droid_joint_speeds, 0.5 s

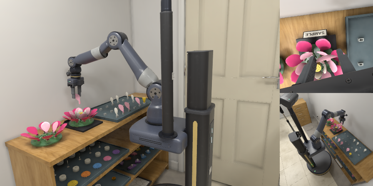R joints -9 44 60 0 70 0, 625 93 176, 9 1 -100, 17 -99 1, 47. Torso joints 478. Base. Camera -411 939 468, 52 -82 -22, -85 -53 -4

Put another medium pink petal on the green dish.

[-0.46, 0.12, -0.21, -0.03, 0.04, 0.24, 0.59, 0.000, 0.000, 0.000, 0.000]
